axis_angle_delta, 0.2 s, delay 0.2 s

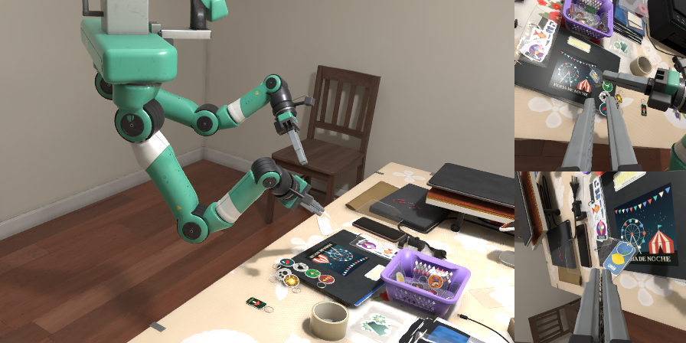R 463 -319 165, 77 19 -60, -60 -6 -79, 2. L 461 -198 269, 10 -70 -70, -62 -60 51, 13. Base. Camera -249 -1538 831, 36 85 -37, 93 -37 6

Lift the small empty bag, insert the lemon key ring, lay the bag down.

right position: 2.2 -1.3 -1.6; rotation: -0.80 -0.18 0.57 38.8; gripper: 0.5
left position: 0.2 1.4 1.2; rotation: 0.11 0.74 -0.66 0.3
base: 0.0 0.0 0.0
